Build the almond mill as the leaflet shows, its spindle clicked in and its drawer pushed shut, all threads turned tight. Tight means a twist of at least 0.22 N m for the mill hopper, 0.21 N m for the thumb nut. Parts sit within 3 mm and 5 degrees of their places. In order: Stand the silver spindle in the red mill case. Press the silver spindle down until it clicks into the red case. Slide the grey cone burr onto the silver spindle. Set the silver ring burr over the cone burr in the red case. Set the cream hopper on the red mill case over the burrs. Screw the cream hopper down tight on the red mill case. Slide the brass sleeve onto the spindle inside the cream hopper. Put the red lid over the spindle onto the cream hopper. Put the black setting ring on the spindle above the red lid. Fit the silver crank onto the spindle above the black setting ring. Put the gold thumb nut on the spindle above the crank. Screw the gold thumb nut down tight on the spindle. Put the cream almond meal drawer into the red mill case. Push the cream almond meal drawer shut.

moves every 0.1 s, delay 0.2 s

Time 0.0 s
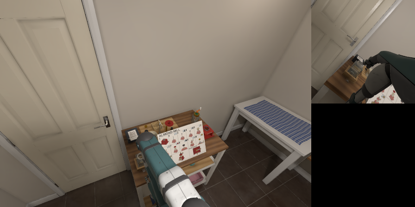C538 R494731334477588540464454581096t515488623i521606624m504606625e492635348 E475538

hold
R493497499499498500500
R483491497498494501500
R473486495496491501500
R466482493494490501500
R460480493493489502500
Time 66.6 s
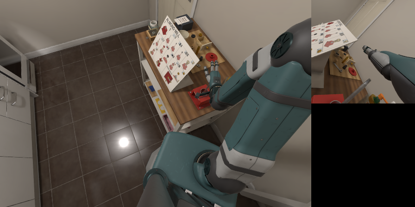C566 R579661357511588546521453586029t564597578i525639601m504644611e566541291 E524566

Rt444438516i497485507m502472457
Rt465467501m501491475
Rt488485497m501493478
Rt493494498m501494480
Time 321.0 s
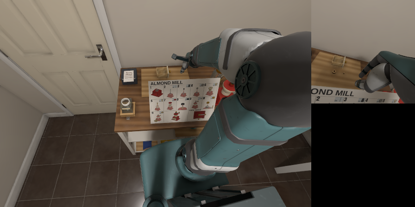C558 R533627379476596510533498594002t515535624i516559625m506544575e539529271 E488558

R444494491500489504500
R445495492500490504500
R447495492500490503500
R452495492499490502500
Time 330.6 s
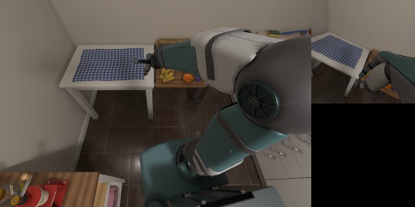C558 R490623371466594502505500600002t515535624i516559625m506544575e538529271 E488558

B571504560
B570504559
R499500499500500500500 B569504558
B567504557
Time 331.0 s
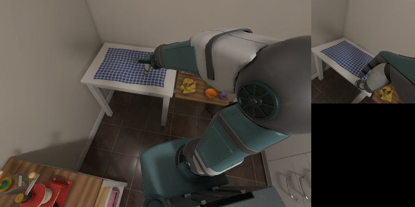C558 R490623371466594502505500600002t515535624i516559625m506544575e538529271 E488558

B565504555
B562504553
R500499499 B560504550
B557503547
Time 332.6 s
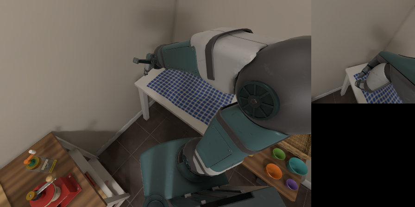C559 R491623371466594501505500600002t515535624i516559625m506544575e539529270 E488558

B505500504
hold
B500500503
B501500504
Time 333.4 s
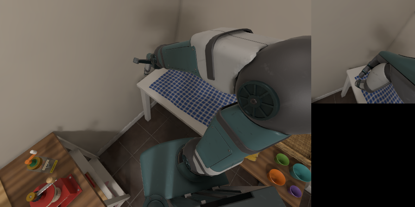C558 R491623371466594502505500600002t515535624i516559625m506544575e539529271 E488558

B506500505
B507500506
B508500506
B508500506
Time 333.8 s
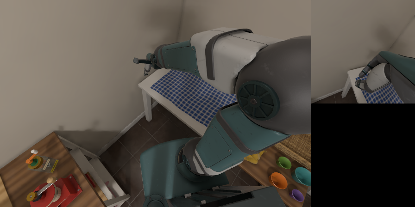C558 R491623371466594502505500600002t515535624i516559625m506544575e539529271 E488558

B509500507
B509500507
B510500507
B510500508
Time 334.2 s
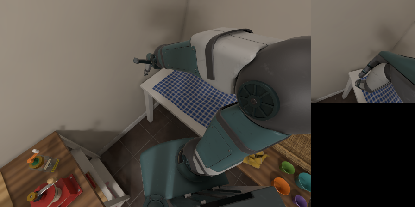C558 R491623371466594502505500600002t515535624i516559625m506544575e539529271 E488558

B510500509
B510500509
B511500509
B511500509
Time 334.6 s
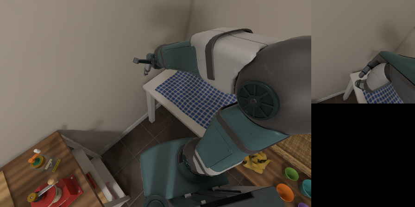C558 R491623371466594502505500600002t515535624i516559625m506544575e539529271 E488558

B511500509
B510500509
B510500509
B510500509
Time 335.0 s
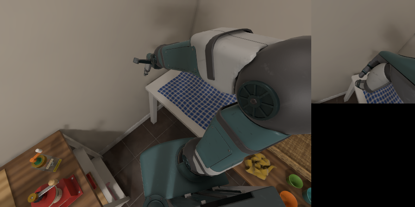C558 R491623371466594502505500600002t515535624i516559625m506544575e539529271 E488558

B510500508
B509500508
B508500508
B508500507
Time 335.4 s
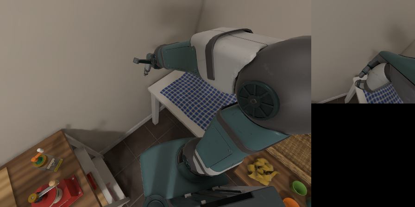C558 R491623371466594502505500600002t515535624i516559625m506544575e539529271 E488558

B508500507
B507500506
B505500505
B505500505
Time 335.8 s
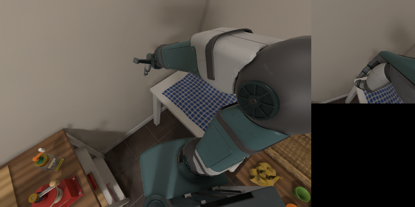C558 R491623371466594502505500600002t515535624i516559625m506544575e539529271 E488558

B504500505
B503500503
B502500502
B502500502
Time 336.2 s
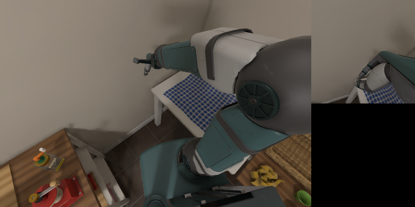C558 R491623371466594502505500600002t515535624i516559625m506544575e539529271 E488558

hold
hold
hold
hold
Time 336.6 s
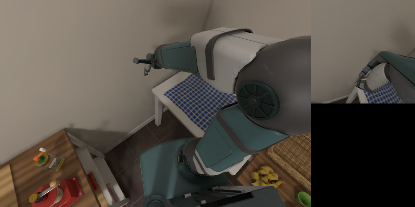C558 R491623371466594502505500600002t515535624i516559625m506544575e539529271 E488558

hold
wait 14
E506500
E523498
E550496
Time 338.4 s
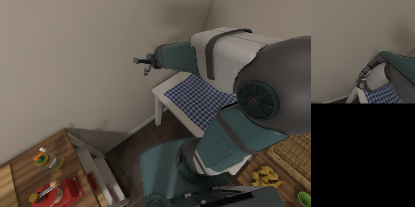C558 R491623371466594502505500600002t515535624i516559625m506544575e539529271 E489558

E580493
E608491
E632488
E650487
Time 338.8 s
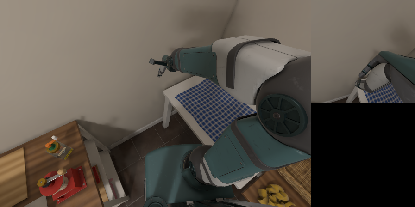C558 R515623371467594508522500597002t515535624i516559625m506544575e545529264 E499558

E661485
E664485
E659486
E646487
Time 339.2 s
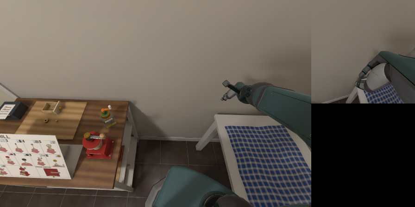C554 R603624328480594527580500560002t515535624i516559625m506544575e556530228 E539554

E626489
E601491
E570494
E540496
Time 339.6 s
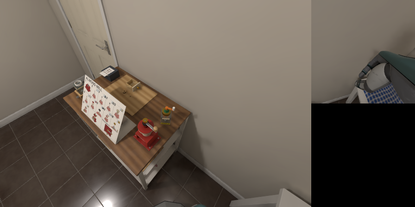C551 R640625258498594534600500507002t515535624i516559625m506544575e546531199 E572551

hold
hold
hold
hold
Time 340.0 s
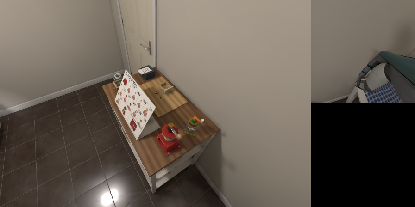C550 R642626224506594534599500483002t515535624i516559625m506544575e537532189 E586550

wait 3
B500500504
B500500507
hold
hold
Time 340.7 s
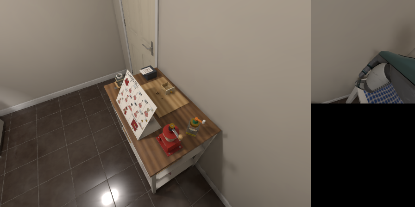C550 R642626223506594534598500482002t515535624i516559625m506544575e537532189 E586550

hold
hold
hold
hold
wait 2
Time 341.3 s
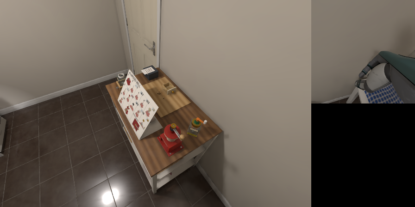C550 R642626223506594534598500482002t515535624i516559625m506544575e537532189 E586550

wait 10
B498500500
B490500500
B477500500
B463500500
B451500500
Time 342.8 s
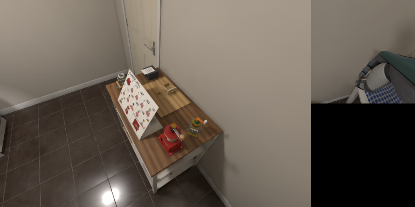C550 R642626224506594534598500482002t515535624i516559625m506544575e534532189 E586550

B444500499
B441500499
B443500499
B448500499
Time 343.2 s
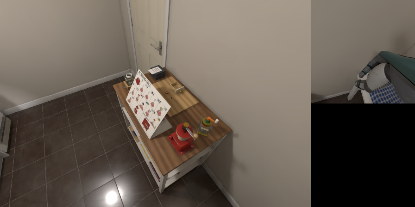C550 R642626224506594534598500482002t515535624i516559625m506544575e537532189 E586550

B457500499
B469500499
B483500500
B496500505
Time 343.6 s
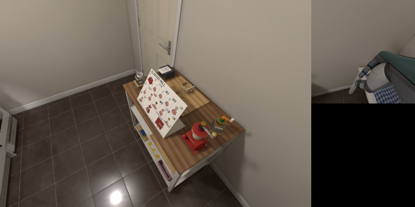C550 R643626223506594534598500482002t515535624i516559625m506544575e538532189 E586550

B504500518
B507500536
R500500501 B507500551
B508500559
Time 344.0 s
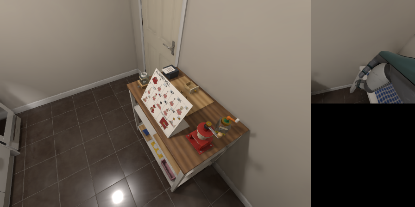C550 R642626224506594534598500482002t515535624i516559625m506544575e537532189 E586550

R499500501 B508500557
B507500548
B505500533
R499499499 B503500514
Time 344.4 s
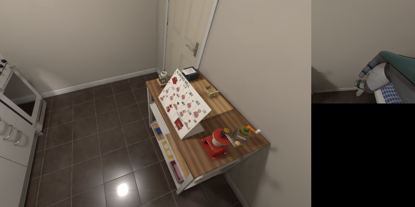C550 R642626224506594534598500483002t515535624i516559625m506544575e538532189 E586550

R500499498 B507500501
B518500498
B532500499
R504502501 B545500499
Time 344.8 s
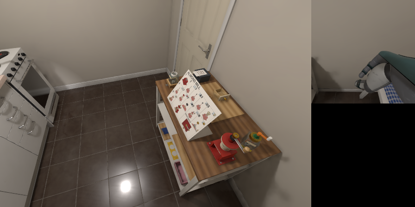C550 R643625223506594534598500482002t515535624i516559625m506544575e540532189 E586550

B554500499
B559500500
B561500500
B560500500
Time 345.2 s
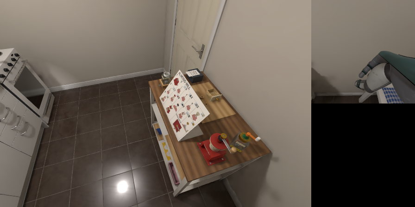C550 R642626223506594534598500482002t515535624i516559625m506544575e541532189 E586550

B556500500
B549500500
B540500500
B528500500
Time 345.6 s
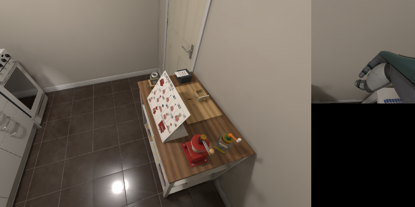C550 R642626224506594534598500482002t515535624i516559625m506544575e539532189 E586550

B514500500
B504500502
B502500508
B505500518
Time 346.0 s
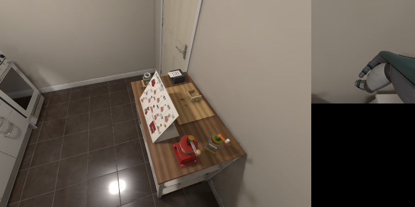C550 R642626224506594534598500482002t515535624i516559625m506544575e537532189 E586550

B508500527
B511500535
R499500501 B514501543
B516501551
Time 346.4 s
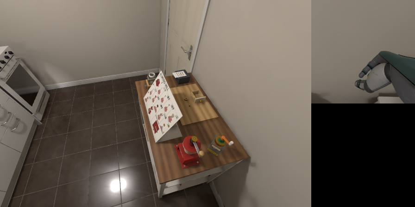C550 R642626224506594534598500482002t515535624i516559625m506544575e538532189 E586550

B518501557
B520501562
B521501568
B522502573
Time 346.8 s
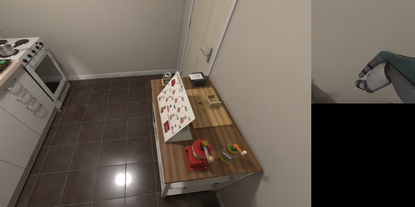C550 R642626224506594534598500483002t515535624i516559625m506544575e537532189 E586550

B524502576
R500500501 B525502577
B525502579
B525502581
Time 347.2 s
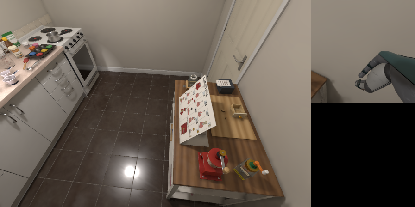C550 R642626224506594534598500482002t515535624i516559625m506544575e538532189 E586550

B525502580
B525502579
B525502577
B524502573
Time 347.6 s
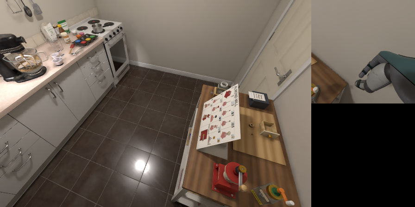C550 R642626224506594534598500483002t515535624i516559625m506544575e537532189 E586550

B522502569
B520502564
B518502559
B516501552
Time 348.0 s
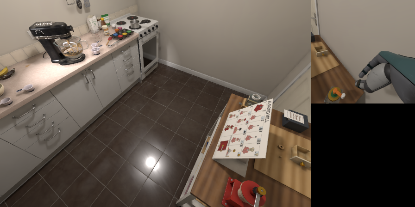C550 R642626224506594534598500483002t515535624i516559625m506544575e537532189 E586550

B515501545
B512501538
R500500499 B509501531
B507501522
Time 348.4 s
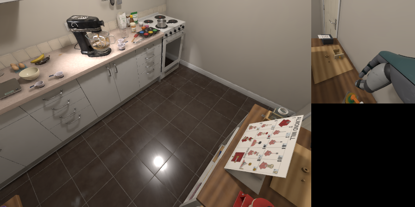C550 R642626224506594534598500483002t515535624i516559625m506544575e538532189 E586550

B504501514
R501500499 B501501507
B500501511
B500501524
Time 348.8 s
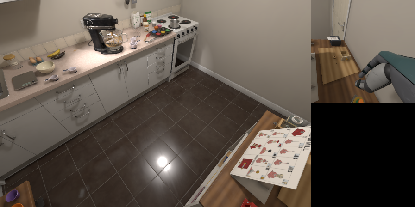C550 R642626224506594534598500482002t515535624i516559625m506544575e537532189 E586550

R499500501 B500501540
B500501553
B500501562
R500500500 B500501568
